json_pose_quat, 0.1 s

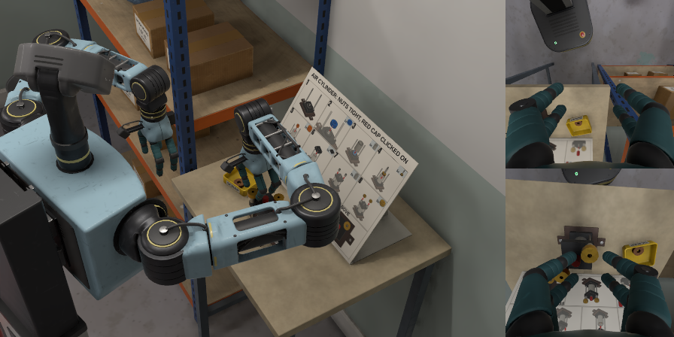R 451 -89 136, 8 -2 -100, 19 98 0, 35, tips 19 -26 131, 19 26 131, -19 25 131, -19 -25 131. L 329 135 159, 0 0 -100, 26 96 0, 72, tips 19 44 131, 19 -44 131, -19 -44 131, -19 44 131. Base. Camera -340 -859 1255, 51 51 -69, 71 -70 1
{"right": {"position": [0.451, -0.089, 0.136], "rotation": [0.039, 0.097, 0.994, -0.005], "gripper": 0.035, "thumb": [0.019, -0.026, 0.131], "index": [0.019, 0.026, 0.131], "middle": [-0.019, 0.025, 0.131], "ring": [-0.019, -0.025, 0.131]}, "left": {"position": [0.329, 0.135, 0.159], "rotation": [0.001, -0.132, -0.991, 0.000], "gripper": 0.072, "thumb": [0.019, 0.044, 0.131], "index": [0.019, -0.044, 0.131], "middle": [-0.019, -0.044, 0.131], "ring": [-0.019, 0.044, 0.131]}, "base": [0.000, 0.000, 0.000]}

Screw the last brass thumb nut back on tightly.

{"right": {"position": [0.450, -0.078, 0.136], "rotation": [0.040, -0.232, 0.972, 0.010], "ring": [-0.019, -0.024, 0.131]}, "left": {"rotation": [0.001, -0.132, -0.991, -0.001], "index": [0.019, -0.045, 0.131], "ring": [-0.019, 0.045, 0.131]}}
